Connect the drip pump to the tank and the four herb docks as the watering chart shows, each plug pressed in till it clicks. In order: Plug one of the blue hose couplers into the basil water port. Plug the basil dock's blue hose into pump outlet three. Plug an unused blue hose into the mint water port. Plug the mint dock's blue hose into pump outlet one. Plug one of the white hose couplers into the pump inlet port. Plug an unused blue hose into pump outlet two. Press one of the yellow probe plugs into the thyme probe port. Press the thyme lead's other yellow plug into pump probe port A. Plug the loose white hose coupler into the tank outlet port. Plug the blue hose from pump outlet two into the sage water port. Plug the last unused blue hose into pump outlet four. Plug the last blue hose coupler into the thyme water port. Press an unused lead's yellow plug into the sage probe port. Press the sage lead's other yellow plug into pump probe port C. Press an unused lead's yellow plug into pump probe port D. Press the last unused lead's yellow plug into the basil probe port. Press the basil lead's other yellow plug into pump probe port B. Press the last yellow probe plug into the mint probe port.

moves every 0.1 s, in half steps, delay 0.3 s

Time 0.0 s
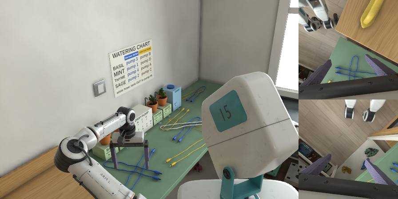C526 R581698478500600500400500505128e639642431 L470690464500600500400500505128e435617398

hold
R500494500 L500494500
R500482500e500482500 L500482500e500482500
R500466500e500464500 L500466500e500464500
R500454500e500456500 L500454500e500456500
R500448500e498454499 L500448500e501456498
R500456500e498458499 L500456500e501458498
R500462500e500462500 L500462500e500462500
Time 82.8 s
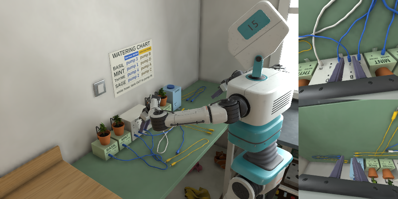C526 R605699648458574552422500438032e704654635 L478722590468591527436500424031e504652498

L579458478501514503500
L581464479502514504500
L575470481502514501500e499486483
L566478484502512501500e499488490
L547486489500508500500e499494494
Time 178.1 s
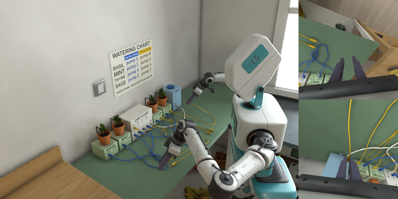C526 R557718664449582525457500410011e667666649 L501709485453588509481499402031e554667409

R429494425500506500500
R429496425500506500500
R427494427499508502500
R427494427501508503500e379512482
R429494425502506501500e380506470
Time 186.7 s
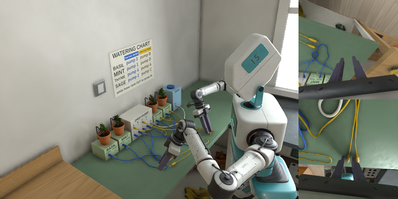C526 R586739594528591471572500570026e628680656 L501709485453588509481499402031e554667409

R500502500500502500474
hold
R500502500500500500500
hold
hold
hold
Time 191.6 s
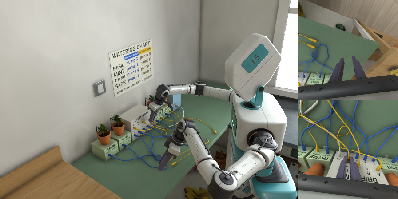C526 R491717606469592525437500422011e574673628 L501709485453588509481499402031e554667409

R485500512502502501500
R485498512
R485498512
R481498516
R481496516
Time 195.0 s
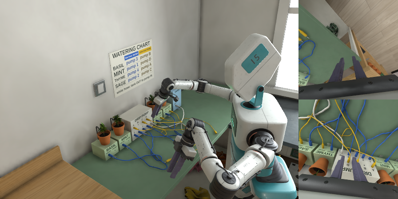C526 R500705603463590522449500414028e580670634 L516711467459589481542500409028e556663407

R567502483501472503500 L557526439502430497500e525474482
R559504485499476502500 L555528442502432497500e528476482
R542504489500482500500 L550528446502438497500e527494479
R524502491500488500500 L542522455501446498500
R509502496 L530516467501462498500
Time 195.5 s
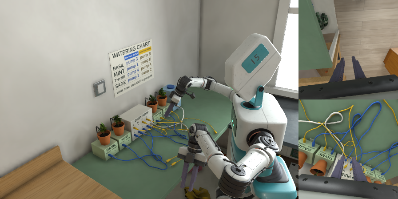C526 R518703599455588513473500404028e591671644 L531716452478590463586500450028e561656404

L518510478500476500500
R502500501 L508506491500488500500
hold
R500500500 L500500500
hold
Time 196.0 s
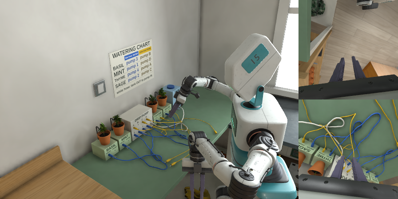C526 R523704598454588509480500402028e596672647 L540721442495591459599500486028e568658399

B500500499
B500500494
B500500484
B500500472
R501500503 B500500462
L499500502 B500500452
B500500444
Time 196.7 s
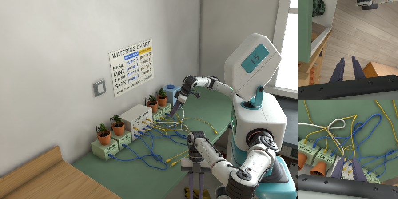C526 R524704600454588510478500402028e599672648 L538721444494591459599499484028e565658400

R502500501 L501500503 B500500437
B500500431
B500500427
B500500425
B500500425
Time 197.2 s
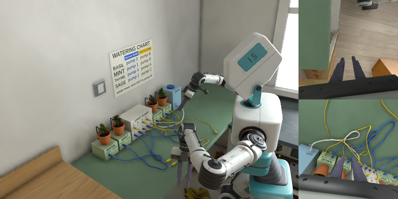C526 R546704623458588520457500410028e633672653 L524721468485591462593499462028e537658422

B500500426
B500500429
B500500434
B500500440
B500500447
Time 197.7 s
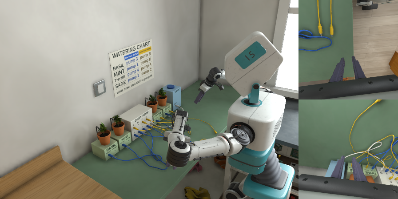C526 R580704645465588531433500426028e672672648 L514721502475591467578499437028e514658454

B500500457
B500500467
R498500499 L498500499 B500500478
B500500489
R497500501 L499500497
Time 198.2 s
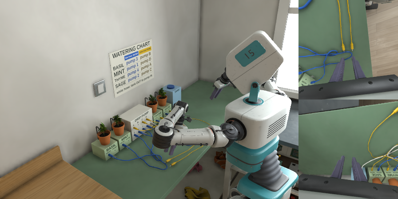C526 R607704653472588538419500441028e696672638 L514721527469591473563499423028e504658478

hold
hold
R500500500
hold
hold
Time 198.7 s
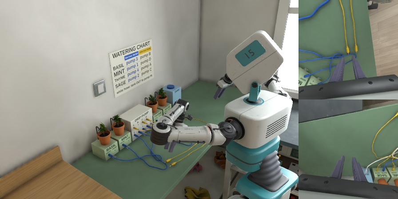C526 R611704654474588539417500444028e698672637 L514721531468591475561499421028e504658480

L500516500
L499534497
L498548496
L499554497
L501550498
L501542498
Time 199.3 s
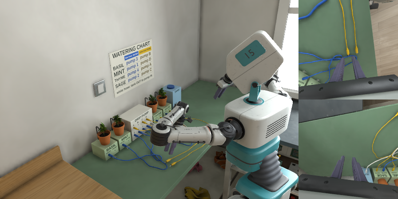C526 R611704654474588539417500444028e698672637 L514726530468591474561499421028e503659480

L499532497
L500524500
L500512500
hold
L500502500500500500472
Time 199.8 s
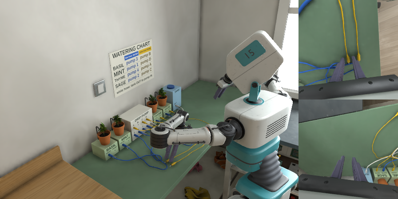C526 R611704654474588539417500444028e698672637 L514738530468591474561499421028e503664481

hold
hold
hold
hold
hold
hold
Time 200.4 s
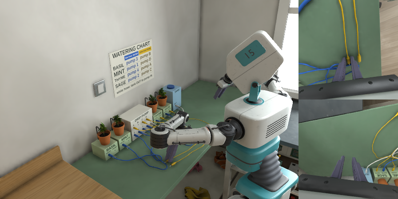C526 R611704654474588539417500444028e698672637 L514739530467591475561500421011e502664481

hold
L500492500
L496482500500502500500
L482470503500510500500
L466464505500520500500
L445466509500532500500
L426470513500544500500
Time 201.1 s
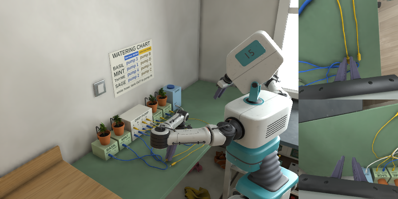C526 R611704654474588539417500444028e698672637 L512735530467591476558500419011e503664479

L412474516499552502500
L404480518499556502500
L402486517501558503500
L402492517501558503500
L402498517501558503500
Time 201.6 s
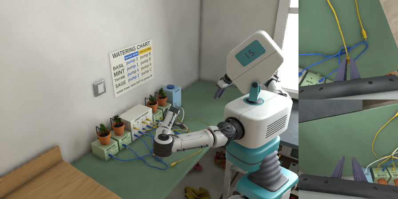C526 R611704654474588539417500444028e698672637 L491727534460591491519499402011e506666466

L404504518502558501500
L404510518502556501500
L406512519501554503500
L414514522501548503500
L424516524501540503500
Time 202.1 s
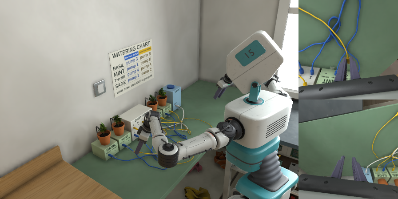C526 R611704654474588539417500444028e698672637 L464727538462591514465500406011e510670457

L438518525502526501500e487486532
L455518524500514500500e485486535
L471512520499506502500e489490529
L486508515e494494517
L493502507
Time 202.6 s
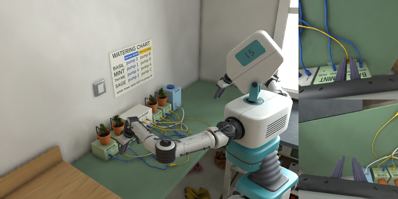C526 R611704654474588539417500444028e698672637 L445731544467591525438500421011e508669462

hold
hold
hold
L498500503
L493500507
L488500512
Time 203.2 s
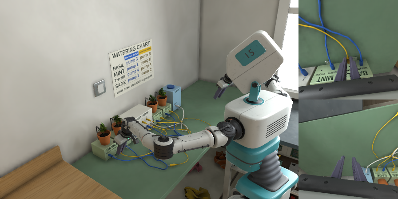C526 R611704654474588539417500444028e698672637 L442733546467591526437499422011e506667466

L487500513
L487500513
L485498512
L483498516
L481498516
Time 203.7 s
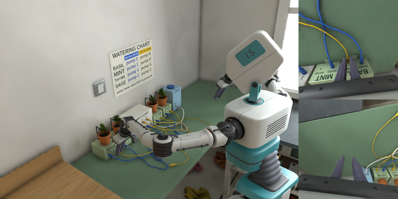C526 R611704654474588539417500444028e698672637 L440733548467591525437499422011e505666470

L480498518
L480498518
hold
L484498514506500506500
L494498506
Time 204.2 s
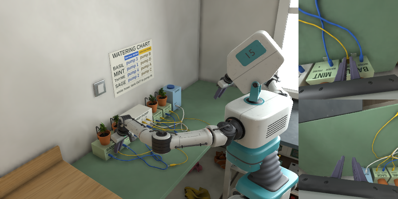C526 R611704654474588539417500444028e698672637 L438733550469592524437499422011e504665475

L503500499
L506500499
hold
hold
L506498499499502497518
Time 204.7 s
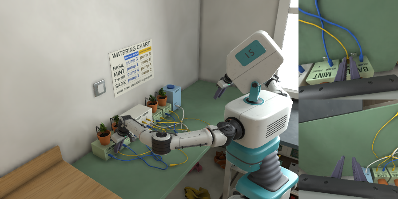C526 R611704654474588539417500444028e698672637 L438733550467591525437499422011e504666472

hold
L506498499500500500500
hold
hold
L498502499
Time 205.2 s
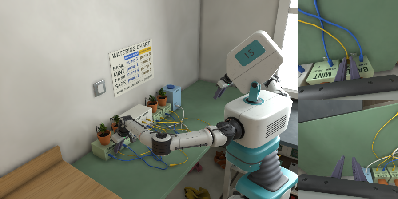C526 R611704654474588539417500444028e698672637 L438733550467591526437499422019e504666472

hold
hold
R491500492500498500500 L504492498
R479502480500496500500 L510482495
R464504466498494499500 L519470493
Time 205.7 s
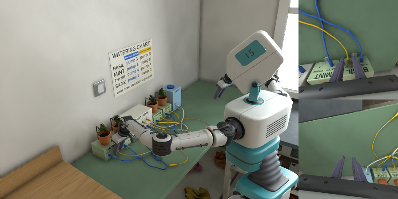C526 R611704654474588539417500444028e698672637 L438733550467591526437499422029e505666471

R449504452498490499500 L529460495500502500500
R435504441498488499500 L545452504500506500500
R427506432498486499500 L559450515500508500500
R424508429498484499500 L569454526503510499500
R424510429498486499500e417492498 L574456536503512499500e501502494
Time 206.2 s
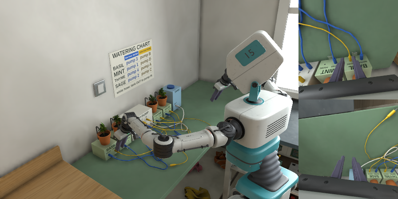C526 R601705645472589536421500439028e690672639 L444725548467590527436499423029e506666467

R425516430498486499500 L579458539500512500500e500484507
R425520430498484499500 L581464540500514500500e499476509
R427526432497484498500 L580466542502514501500
R429532433498486499500 L583474541503512499500
R429536435497486501500 L583480544503512499500
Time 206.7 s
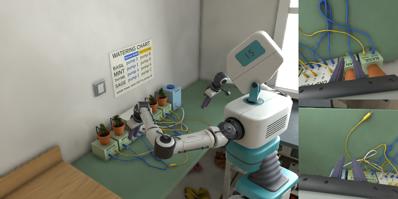C526 R578709623469590530431501427028e661671638 L466711558469590532427499431029e507663465

R431536436497486501500 L585484545503514499500
R437532442498486499500 L576486540503512499500
R446526450498488499500 L564488533503510499500
R463520465500492500500 L546492524500508500500e498482515
R479512477499494502500 L528496515500504500500
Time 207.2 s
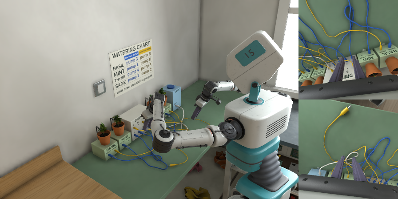C526 R559718605467591524442500419028e641674631 L489705570472588537420500440029e505659471

R488504488 L514496508
L503500502
hold
hold
B500500501
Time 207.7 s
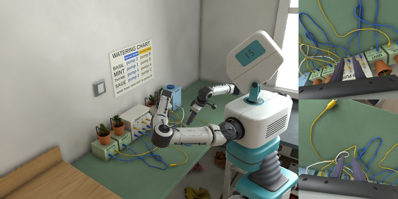C526 R553721600466591522445500416028e636676628 L496704574473588539418500443029e505657474

B500500506
B500500516
B500500527
L499500497 B500500538
R498500499 L499500497 B500500548
L499500497 B500500557
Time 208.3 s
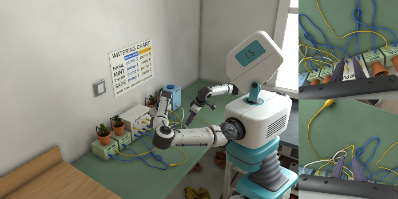C526 R549721596465591520449500414028e631676628 L494704567472588537421500439029e507657468

R499500497 B500500563
B500500569
B500500573
L499500497 B500500575
B500500575
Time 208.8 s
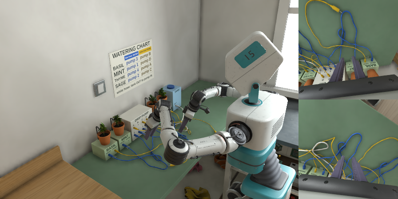C526 R535721577462591513468500405028e612676625 L486704538465588531434500425029e518657446

R500500500 B500500574
B500500571
B500500566
B500500560
L501500503 B500500552
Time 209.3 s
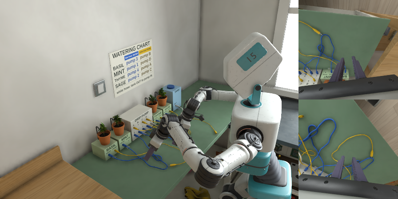C526 R523721545460591501496500400028e582676613 L487704494457588520459500409029e543657415

B500500543
R499500502 L499500502 B500500533
L499500502 B500500522
R501500503 B500500511
R501500503 L499500502
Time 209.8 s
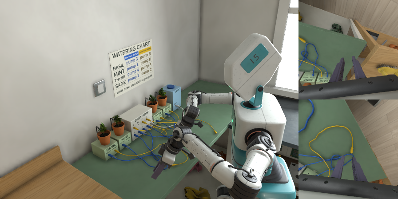C526 R519721521460591493518500402028e560676598 L496704463454588510479500402029e571657396

L499500502
hold
hold
R500502500
R499516502
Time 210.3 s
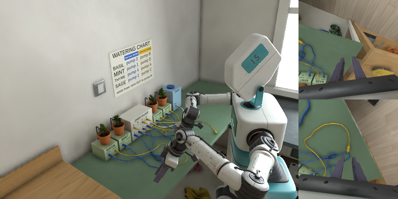C526 R519721519460591492520500402028e559676597 L496704460454588509481500402029e573657395

R501532503
R501548503
R499556502500498500500
R498552503
R501544503
R502534501
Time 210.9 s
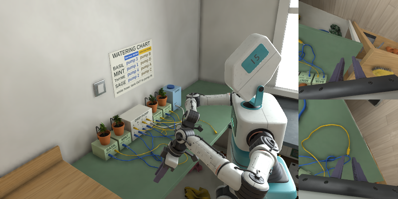C526 R519729519460591492520500402028e560682598 L497704460454588509481500402029e573657395

R500522500
R500512500
hold
hold
R500502500500500500472
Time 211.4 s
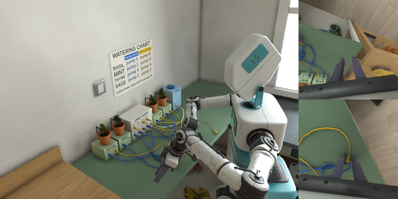C526 R519739520460591492521500402028e560686599 L497704460454588509481500402029e573657395

hold
hold
hold
hold
hold
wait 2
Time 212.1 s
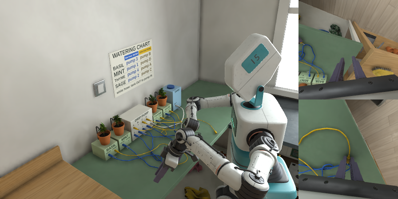C526 R519739520460591491520500402011e560686599 L497704460454588509481500402029e573657395

R500492500
R499482502
R493468512500506500500
R484458526500512500500
R475454544500518500500e502472520
R467456562500524500500e505470526
R460458572500528500500e507472530
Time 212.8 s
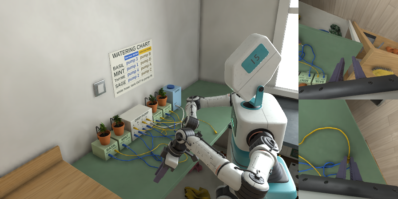C526 R518734521460591493517500402011e560683600 L497704460454588509481500402029e573657395

R456460579500532500500
R455462580500532500500
R455466580502532501500
R454470582502534501500
R454476582500532500500
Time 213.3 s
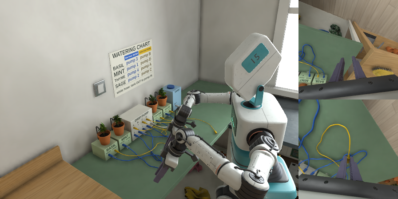C526 R508722540460591503492499400011e562676607 L497704460454588509481500402029e573656395

R452484586500532500500
R452488586502532501500
R453490584502532501500
R453492584502532501500
R454498578502526501500e501486498
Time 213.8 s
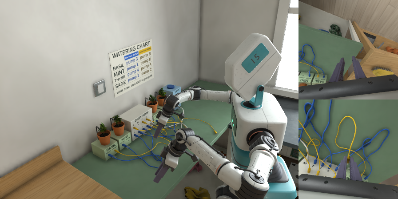C526 R496716561463592514464499407011e563673611 L497704460454588509481500402029e573656395

R455502566501520503500
R459506552501514503500
R468512537502508501500
R477512521
R485508512
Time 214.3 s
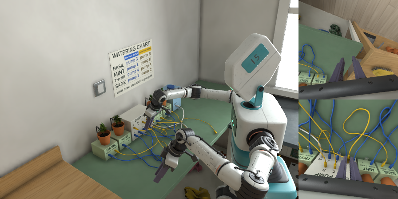C526 R482715585468592524439500421011e563670610 L497704460454588509481500402029e573657395

hold
hold
R500500500
hold
hold
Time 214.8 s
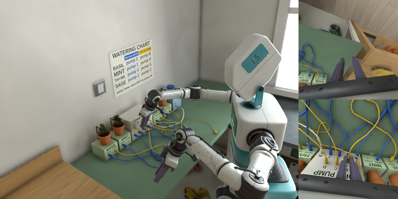C526 R477717589468591526437500422011e562670608 L496704460454588509481500402029e573657395

hold
hold
R496500502
R491500506
R486498510
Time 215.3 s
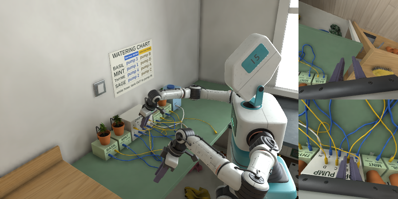C526 R477717589468591526438500422011e562670609 L497704460454588509481500402029e573657395

R484498511499500502500
R485500509
R485498512
R482498515502500504500
R481498516
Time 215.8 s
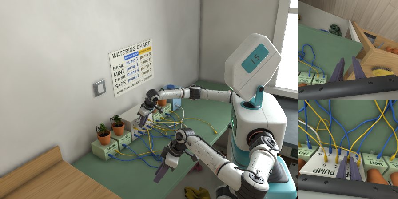C526 R474717591469592525437500422011e562670607 L497704460454588509481500402029e573657395

R478498517
R478498517
hold
hold
R494498506
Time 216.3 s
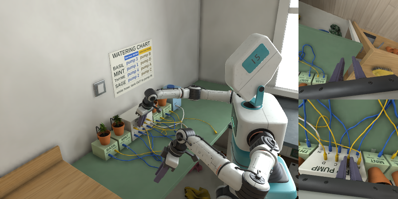C526 R472717593470592525437500422011e561669604 L497704460454588509481500402029e573657395

R503498499
R504498498
hold
hold
hold
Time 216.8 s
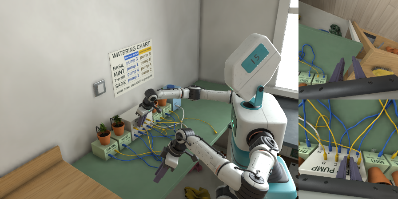C526 R472717593468591526437500422011e561670606 L496704460454588509481500402029e573657395

R504498498499500497517
hold
R504498498500500500500
hold
hold
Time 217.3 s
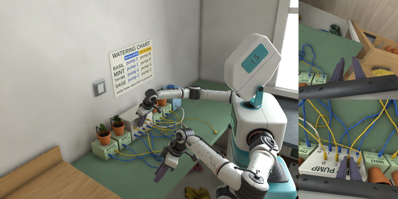C526 R472717593468591525438500422011e561670606 L496704460454588509481500402029e573657395

hold
R505492496 L505500508500508500500
R510482492 L509500515500518500500
R519470493500498500500 L519502526500532500500
R530464497500496500500 L525502539500544500500
